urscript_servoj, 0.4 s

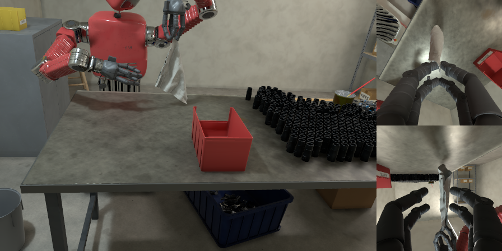R joints 81 14 -50 76 113 -67 -143, 607 117 903, -16 94 -31, -99 -16 1, 39, tips 18 -28 146, 18 28 146, -18 28 146, -18 -28 146. L joints -31 141 76 80 117 -105 -102, 571 263 1074, 12 0 -99, 79 61 9, 0, tips 19 7 148, 18 -6 148, -18 -4 147, -18 5 148. Torso joints 218. Camera 1848 148 1298, -88 15 -44, 13 99 8
servoj([1.4099, 0.2468, -0.8654, 1.3232, 1.9657, -1.1722, -2.4897]) # right
rq_move(175) # right
set_thumb([0.018, -0.028, 0.146]) # right
set_index([0.018, 0.028, 0.146]) # right
set_middle([-0.018, 0.028, 0.146]) # right
set_ring([-0.018, -0.028, 0.146]) # right
servoj([-0.5432, 2.4543, 1.3213, 1.3881, 2.0380, -1.8331, -1.7855]) # left
rq_move(255) # left
set_thumb([0.019, 0.007, 0.148]) # left
set_index([0.018, -0.006, 0.148]) # left
set_middle([-0.018, -0.004, 0.147]) # left
set_ring([-0.018, 0.005, 0.148]) # left
set_torso([0.218])

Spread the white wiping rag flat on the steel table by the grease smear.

servoj([1.4087, 0.2215, -0.8779, 1.3276, 1.9549, -1.1552, -2.4802]) # right
set_thumb([0.018, -0.028, 0.147]) # right
servoj([-0.5526, 2.5110, 1.3402, 1.3070, 2.0211, -1.8415, -1.8504]) # left
set_thumb([0.018, -0.032, 0.119]) # left
set_index([0.018, 0.045, 0.102]) # left
set_middle([-0.018, 0.044, 0.103]) # left
set_ring([-0.018, -0.044, 0.102]) # left
